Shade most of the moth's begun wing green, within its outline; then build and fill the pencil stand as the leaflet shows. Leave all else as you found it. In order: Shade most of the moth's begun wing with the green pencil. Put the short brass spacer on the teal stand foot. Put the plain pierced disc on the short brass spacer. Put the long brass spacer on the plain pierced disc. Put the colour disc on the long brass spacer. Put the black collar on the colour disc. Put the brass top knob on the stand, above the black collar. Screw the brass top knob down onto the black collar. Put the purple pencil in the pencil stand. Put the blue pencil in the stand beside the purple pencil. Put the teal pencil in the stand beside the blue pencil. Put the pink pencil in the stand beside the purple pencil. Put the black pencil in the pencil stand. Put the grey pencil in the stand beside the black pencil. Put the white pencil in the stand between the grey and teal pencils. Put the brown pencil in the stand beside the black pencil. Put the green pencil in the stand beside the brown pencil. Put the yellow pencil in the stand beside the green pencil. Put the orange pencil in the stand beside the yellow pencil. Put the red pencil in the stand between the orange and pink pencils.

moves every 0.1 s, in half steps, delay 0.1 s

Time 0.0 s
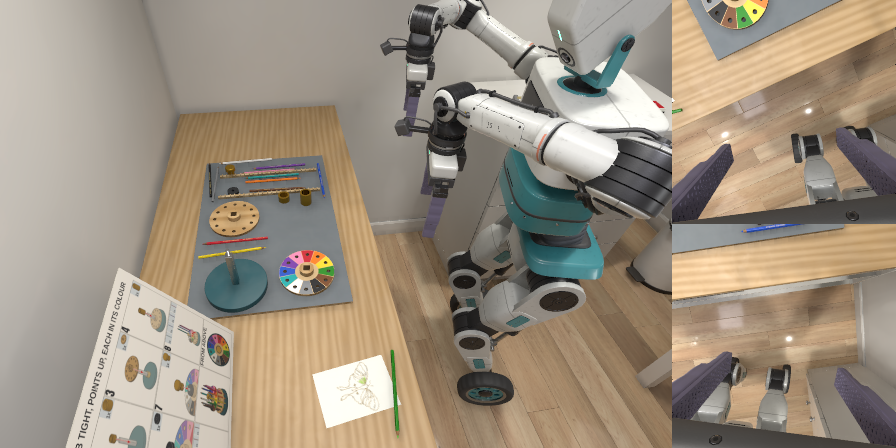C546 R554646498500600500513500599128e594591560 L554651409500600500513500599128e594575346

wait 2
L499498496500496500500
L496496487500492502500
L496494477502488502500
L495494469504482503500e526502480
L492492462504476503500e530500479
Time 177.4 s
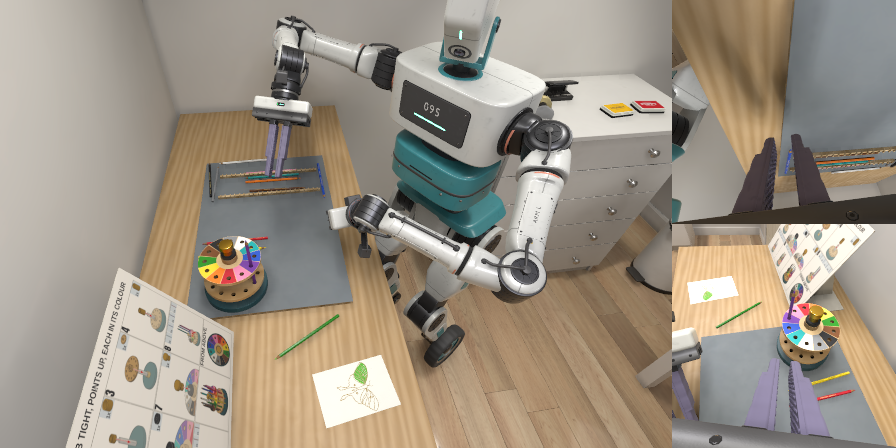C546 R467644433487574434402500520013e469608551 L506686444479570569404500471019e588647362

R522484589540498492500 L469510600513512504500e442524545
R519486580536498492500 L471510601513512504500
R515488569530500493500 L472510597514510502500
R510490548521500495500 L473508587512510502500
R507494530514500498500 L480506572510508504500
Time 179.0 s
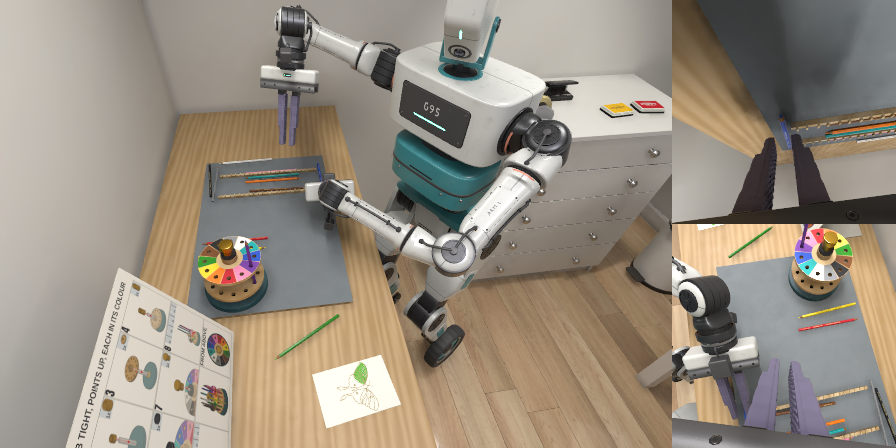C546 R473639457493593464402500519013e471601553 L495692481489556582401500486019e566659385

L498524498
L498518498
hold
L500502500
L500500500500500500481
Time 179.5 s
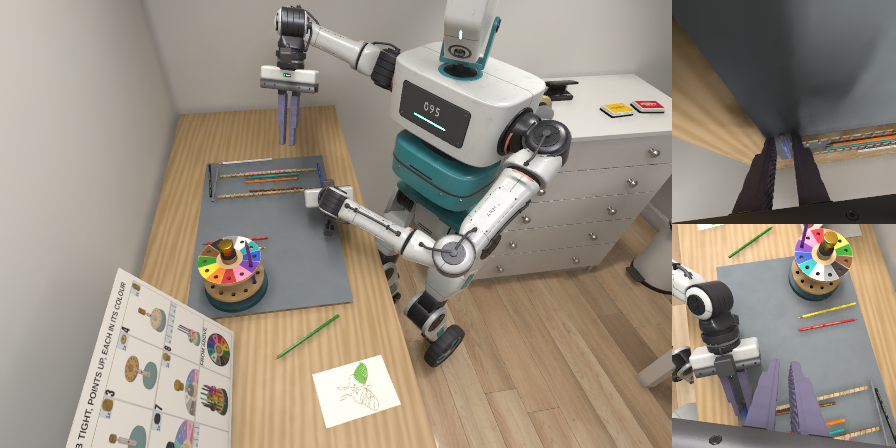C546 R473639457493593464402500519013e471601553 L494696481488556582401500486019e567661386

hold
L500502500
hold
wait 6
R500492500 L500494500
R500482500 L500484498498500500500
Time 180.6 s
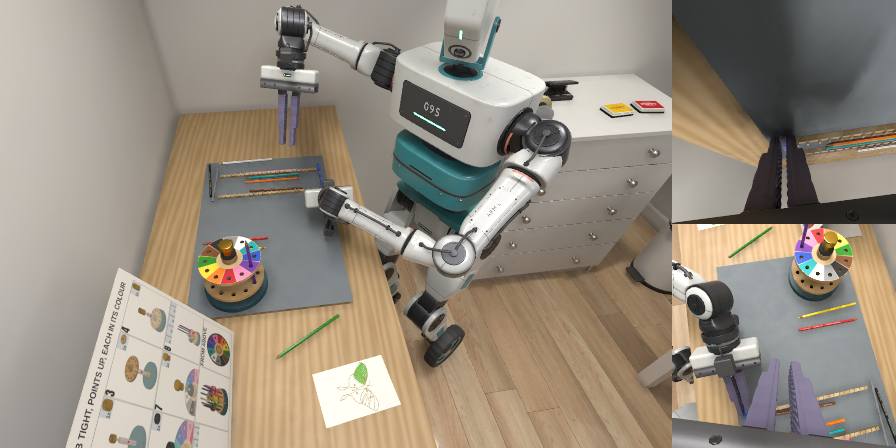C546 R473639457493593464402500519013e471601553 L494696481488556582401500485007e567661386

R500468498 L501468492496504499500
R500456500 L503460482490508498500
R500450500 L505456470484512499500
R500452500 L507458459478518500500
R500464500e503480492 L509462449474522500500e469428491
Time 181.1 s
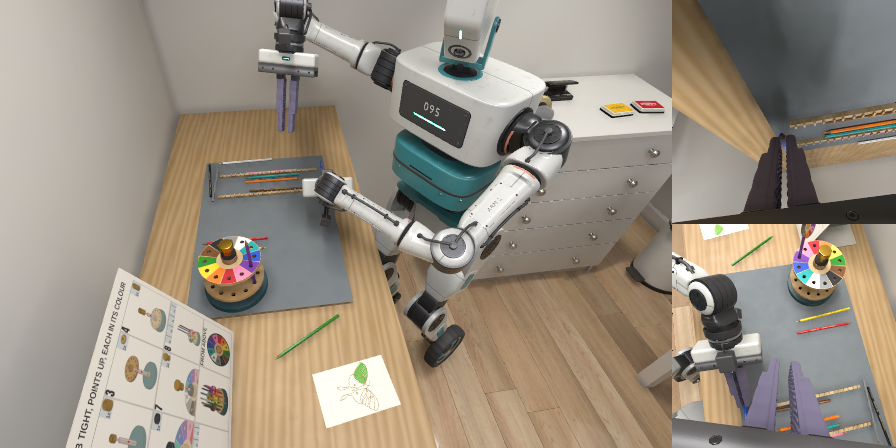C546 R473628457493593464402500519013e471597550 L495687476494564577400499492007e563654384

R500478500e505484497 L507464444470522499500
L508466442469524501500
R500498500 L506466440469524501500
L500466437469522503500
L496468437471522505500
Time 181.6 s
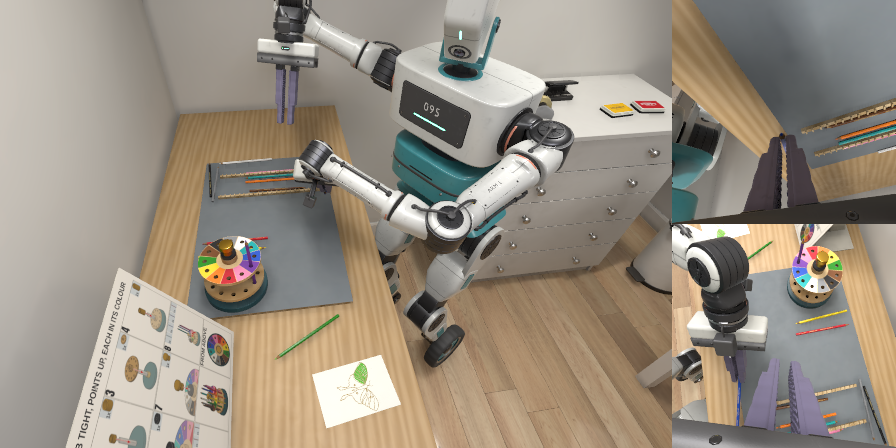C546 R473624457493593464402500519013e472594549 L497677460507582556401499514007e556635383

L493468434470524507500
L487468431470524507500
L485468433470524509500
L485468433470522509500
L481466432470522511500
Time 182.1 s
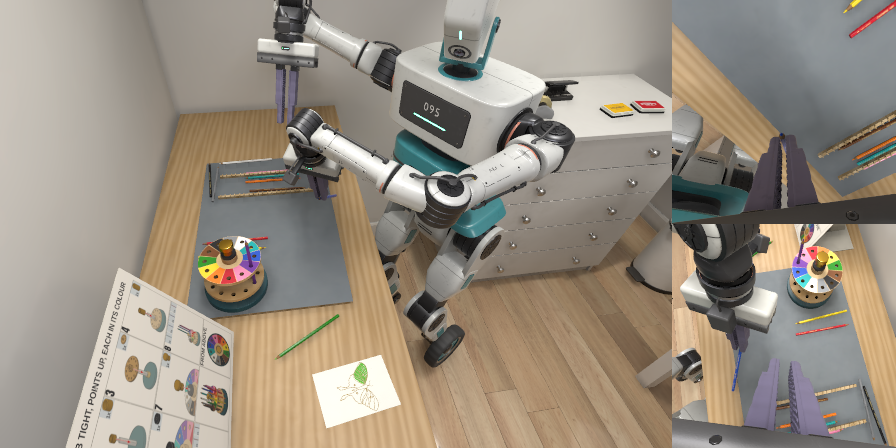C546 R473624457493593464402500519013e472594549 L494668442510595529407499536007e552620386

L477462433471524514500
L470460434473524514500
L466458436475522516500e503450507
L462458437475522518500
L462456437475522518500
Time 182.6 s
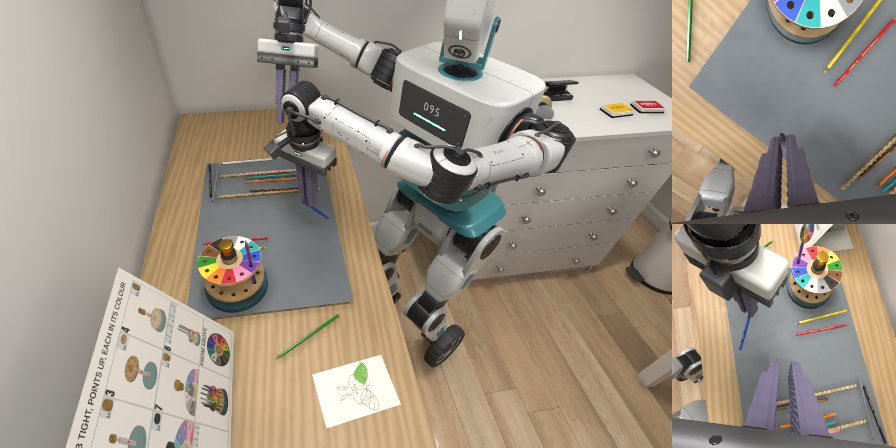C546 R473624457493593464402500519013e472594549 L486657423501600503417499556007e551607388

L459456441475522518500
L457456442474522520500
L454456448478524523500
L451456451480524523500
L449456455480522523500
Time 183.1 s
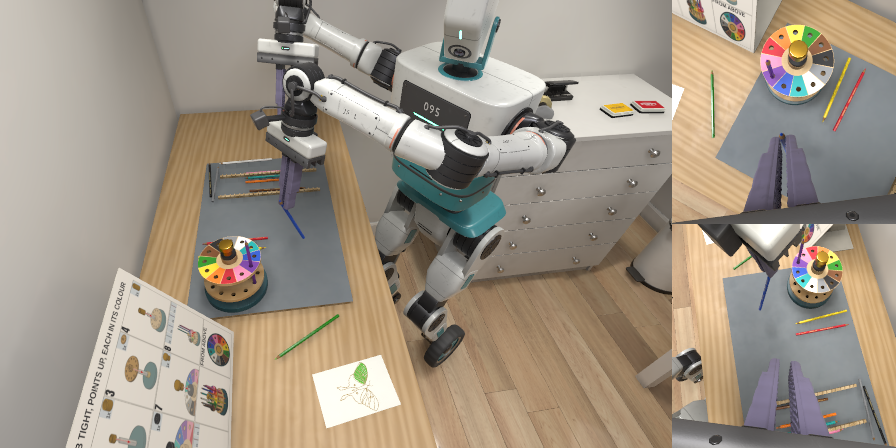C546 R473624457493593464402500519013e472594549 L475645408480596483432499573007e554598388

L448454459480522523500
L450458461482522523500e516482487
L453464464484520524500
L464476472487516518500
L477490482492512513500
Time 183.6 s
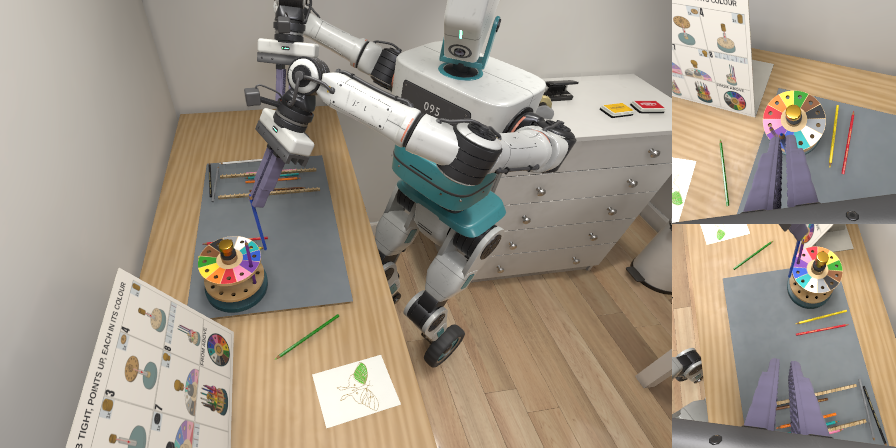C546 R473624457493593464402500519013e472594549 L461634397457586474448500585007e557594385

L487500490495506507500
L495506495
hold
hold
hold
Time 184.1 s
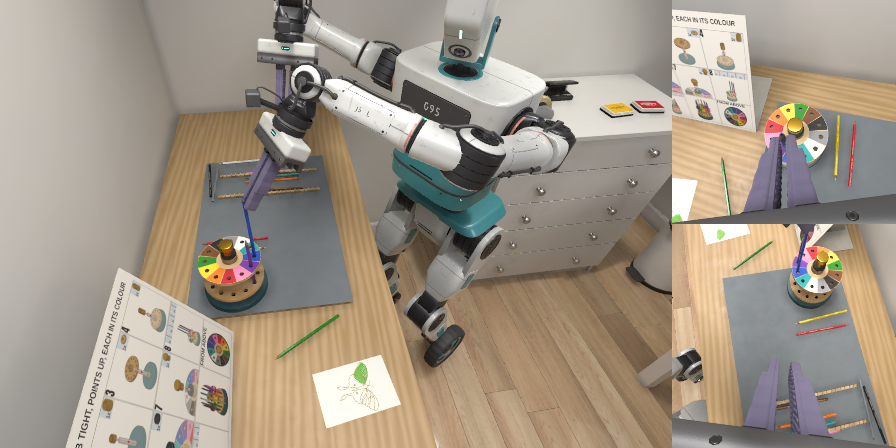C546 R473624457493593464402500519013e472594549 L459634395452583472451501587007e558595383

hold
L500502500
L500504502
L500506502500500502500
L500506502
L500506500
L500508500
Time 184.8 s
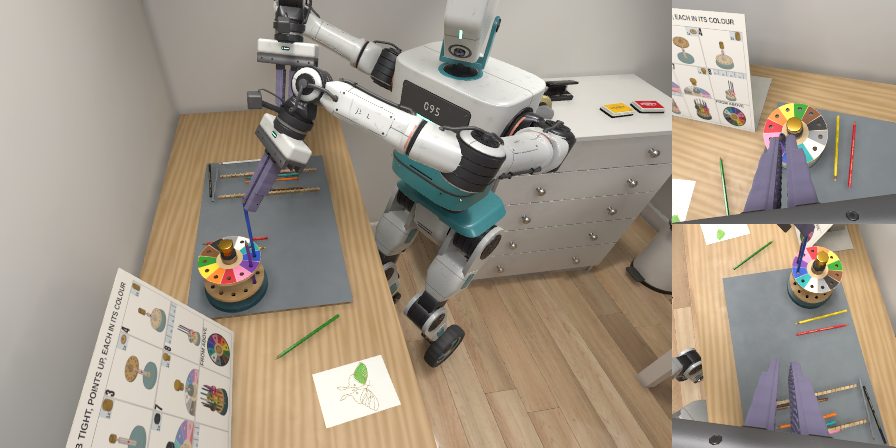C546 R473624457493593464402500519013e472594549 L459635395451583472451500587007e558596383

L500510500
L500510500
L500506500
L500504500
hold
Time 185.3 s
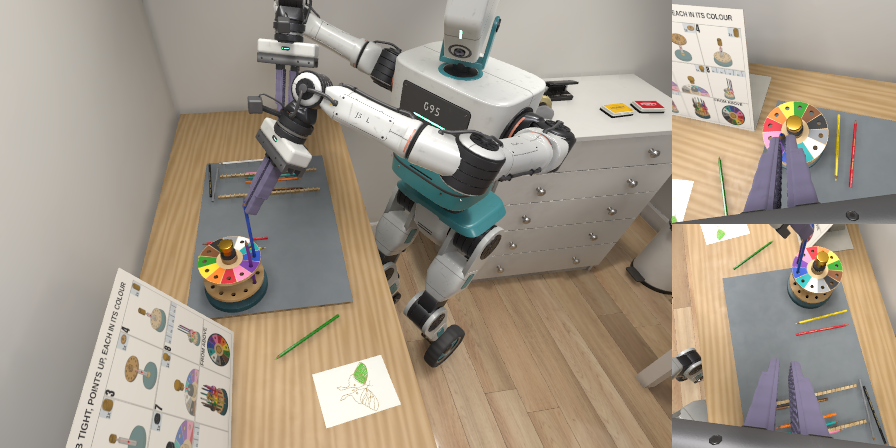C546 R473624457493593464402500519013e472594549 L459638395451583472451500587007e558597382

hold
hold
L500506500
L500516500
L500532500
L498544500
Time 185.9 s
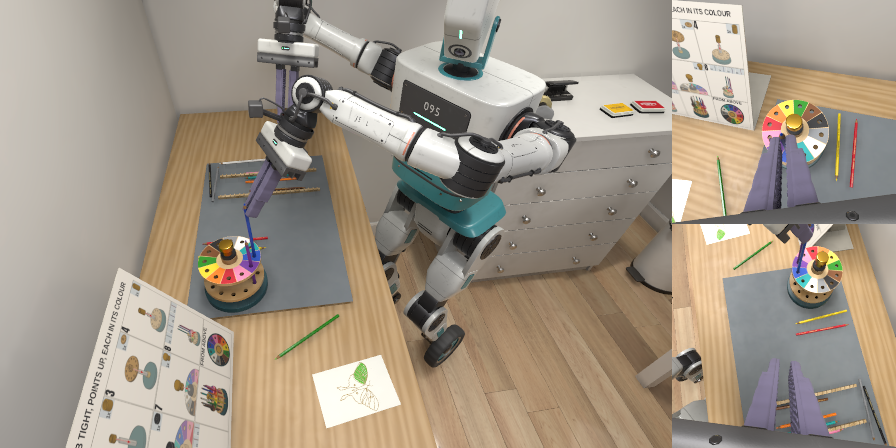C546 R473624457493593464402500519013e472594549 L459640395451583472451500587007e558598382

L498548500
L500544500502500500500
L500534500e503514492
L500524500e505506495
L500514502
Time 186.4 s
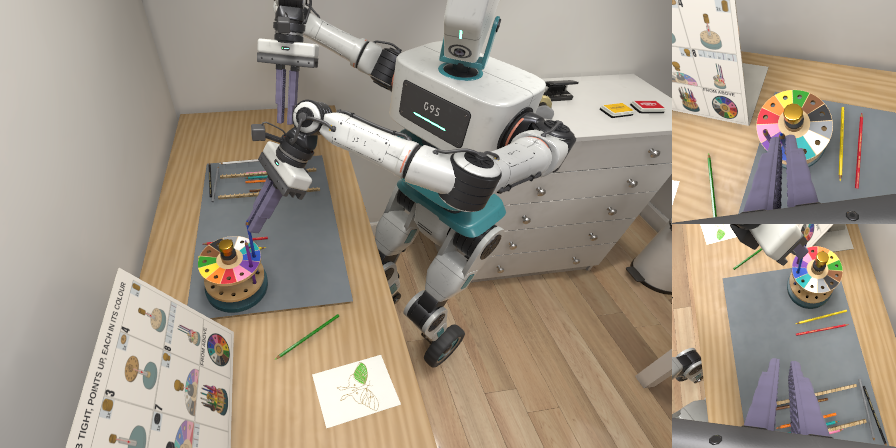C546 R473624457493593464402500519013e472594549 L459651395451583473451500587007e558604380

L500508500
hold
hold
hold
L500506502
L500512500
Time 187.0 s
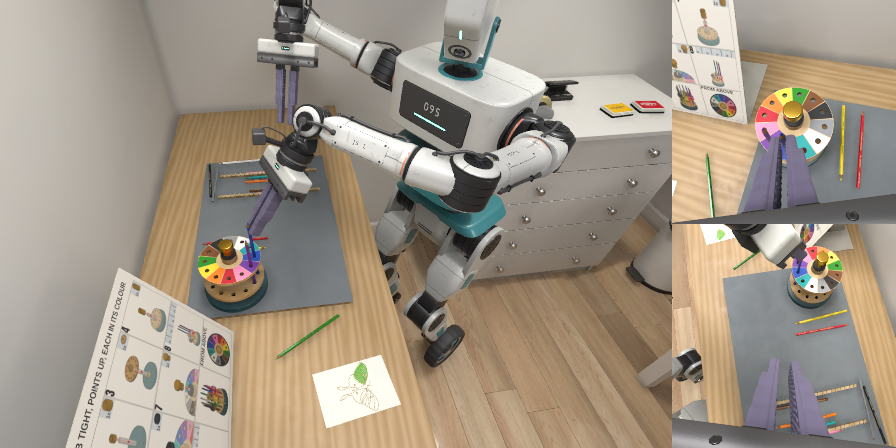C546 R473624457493593464402500519013e472594549 L459653395451583473451500587007e558604380

L500520500
L500524500
L500520500
L500512500
L500506500
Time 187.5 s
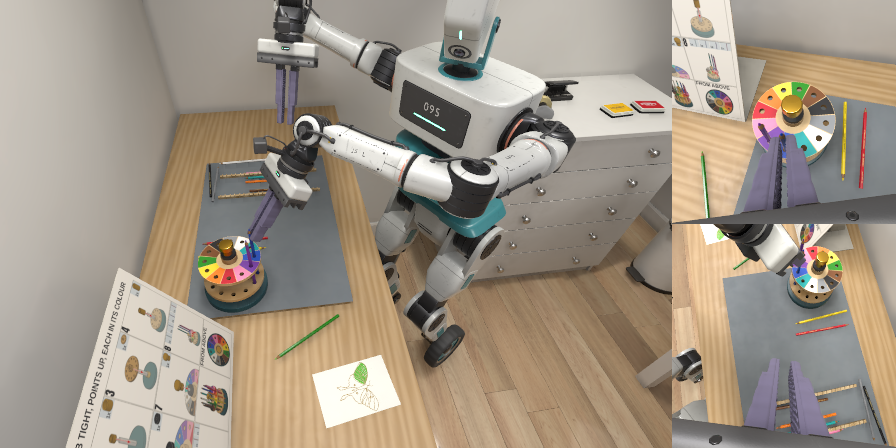C546 R473624457493593464402500519013e472594549 L459658395451583473451500587007e558607379

L500502500500500500510
L500500500500500500506
hold
hold
hold
hold
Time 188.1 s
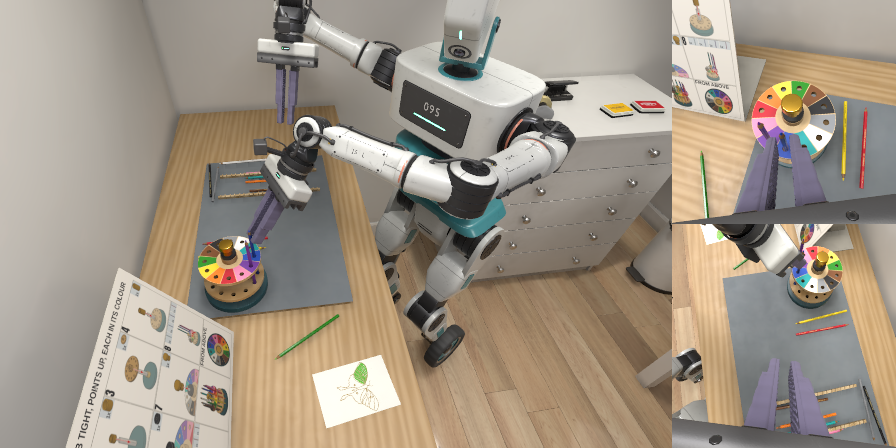C546 R473624457493593464402500519013e472594549 L459659395451583473451500587013e558607379

hold
hold
hold
hold
hold
R495506503500504498500 L504496501
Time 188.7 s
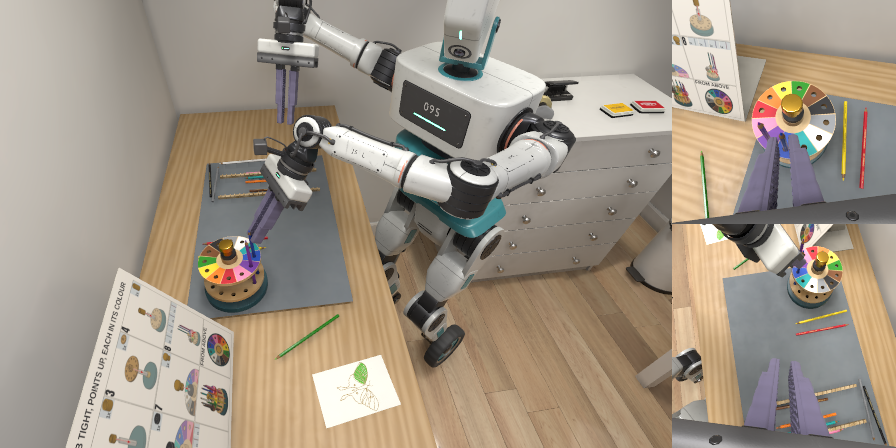C546 R473624457493593464402500519013e472594549 L459659395451583473451500587013e558607379

R488514508503508494500 L506490503
R479528515506512491500 L511476506
R472542520506518487500 L515464509
R465552527509524483500 L523452510
R460558532511528482500 L533444510e520468489
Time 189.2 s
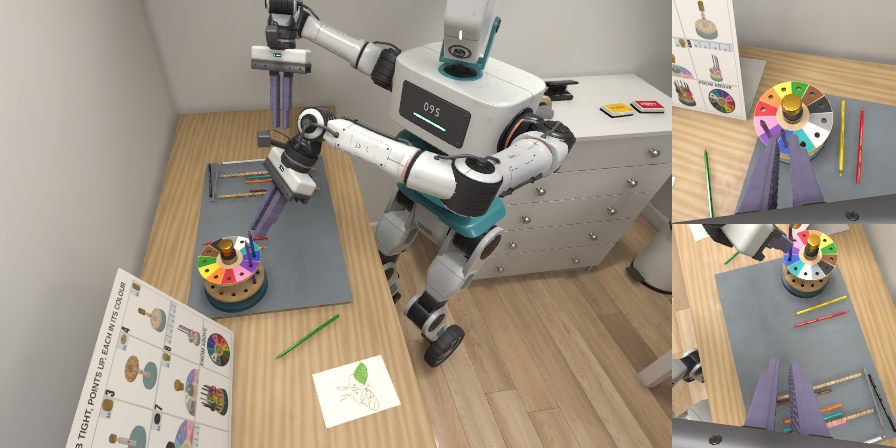C546 R469630460496594467404506528013e471597551 L461654397451583473451500587013e559605378

R458562532511530482500 L548450506500500500500e530466481
R458562532511530482500 L562460504e539472472
R458562532511530484500 L579478503
R456562531513530484500 L587492502
R456560531513530484500 L583500502
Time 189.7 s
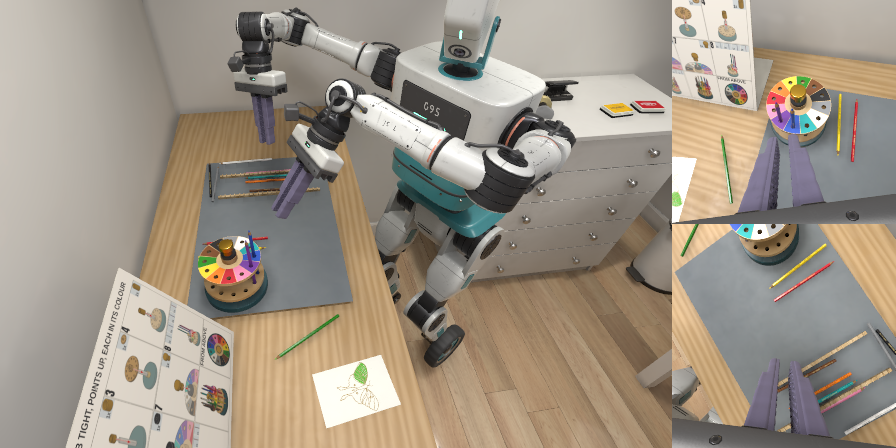C546 R458647469505597477418517554013e471604554 L476642398450582473451499587013e569598372

R458560532514530486500 L569502501
R458562532514530486500 L549502500500500498500
R456562531514530486500 L528502501
R456560531516530487500e493504483 L512502500
R458560532518530489500 L504502501
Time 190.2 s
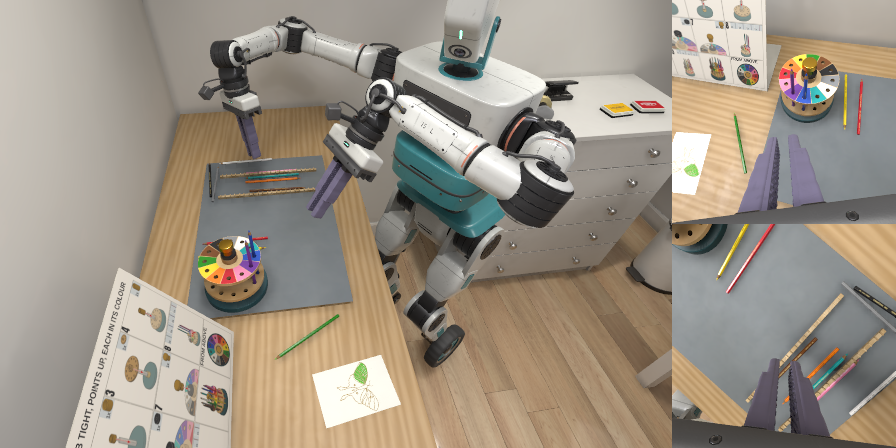C546 R446664477515598487440520578013e469609552 L492642399450582473452499588013e579598365

R456560531518530491500
R456562533518530491500
R456560533518530491500
R458558532518530491500
R463552526517526493500
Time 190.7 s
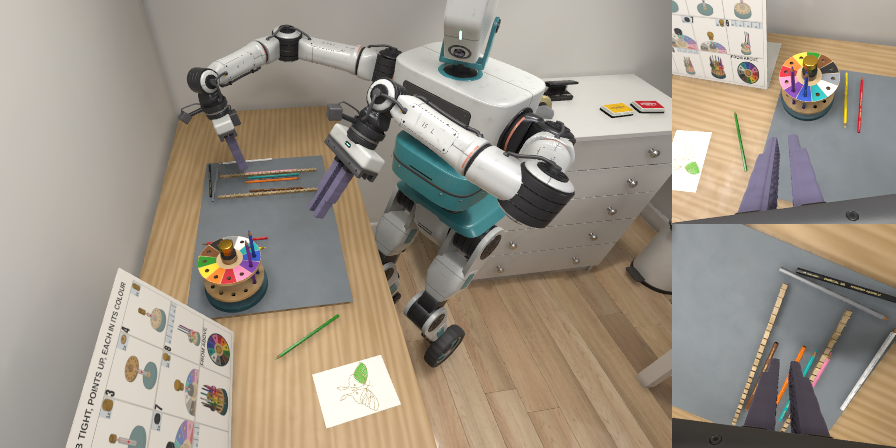C546 R434680486525597498467510594013e466612545 L492642399451583473452500587013e579598365

R470544523515522494500
R479532517511516496500
R486518510506510499500
R493508505
hold
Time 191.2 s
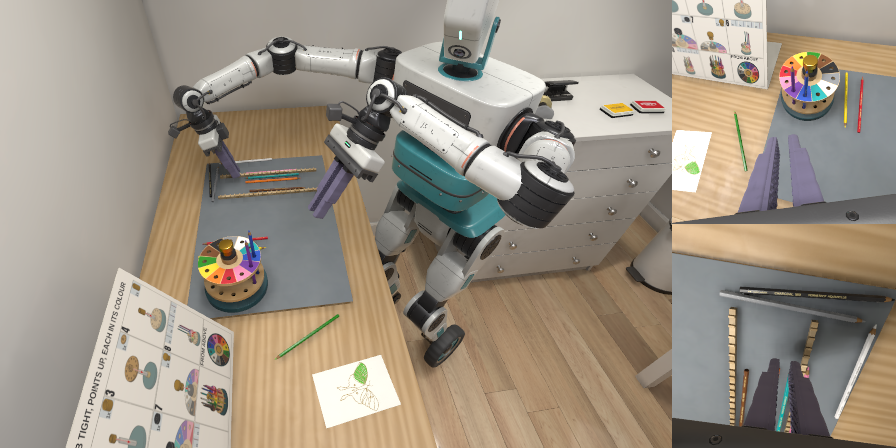C546 R427691492531595505485500599013e464617535 L492642399451583473452500587013e579598365

hold
hold
R511504498
R521510495
R532516493
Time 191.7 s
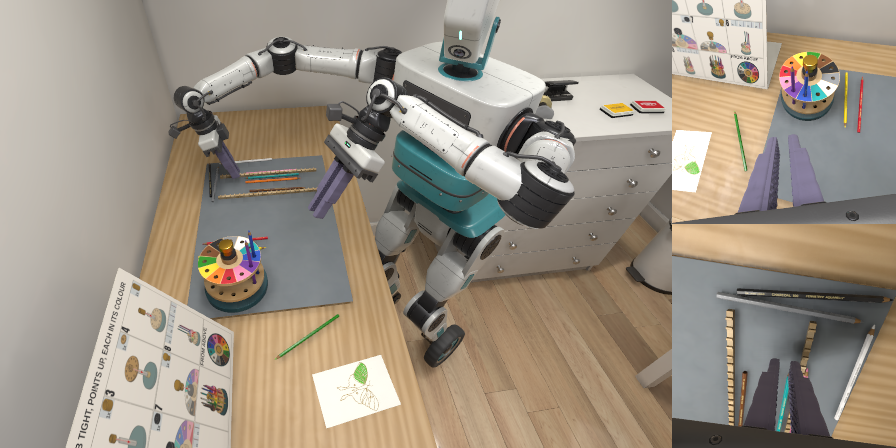C546 R427692492530595505485500599013e464617536 L492642399451583473452500587013e579598365

R537520494
R527522494
R514520498498500498500
R504516499
R500508498
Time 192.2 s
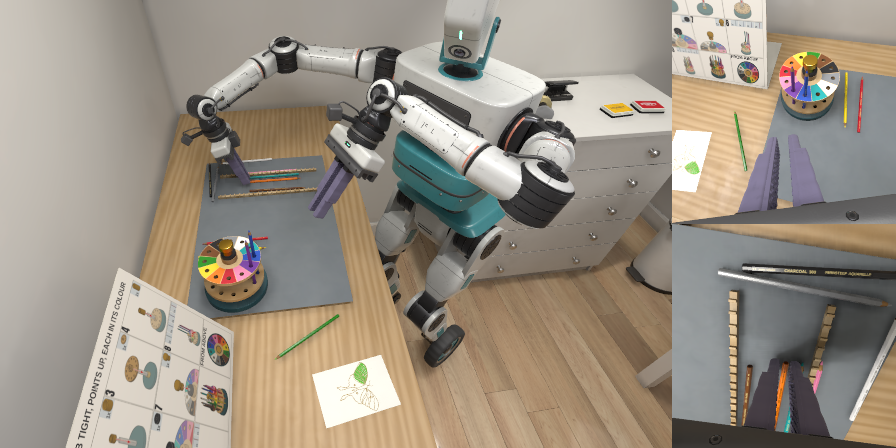C546 R434697491530595505485500599013e465618541 L492642399451583473452500587013e579598365

R501504494
R502502488
R503502480
R504502478
R504502478
